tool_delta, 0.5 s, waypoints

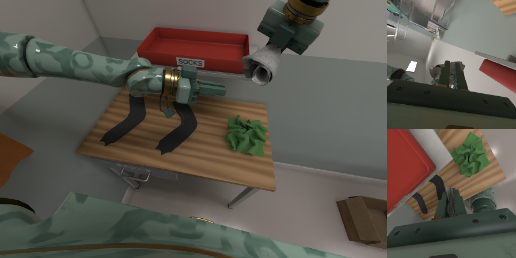R 191 222 379, -12 97 21, 79 23 -57, 12. L 74 265 323, 97 22 7, -11 17 98, 9. Base. Head 11 54. Camera 1434, 0 81 58, 100 0 0

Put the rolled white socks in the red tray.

R524446486502508434498 L500500500500500500501 B500500500
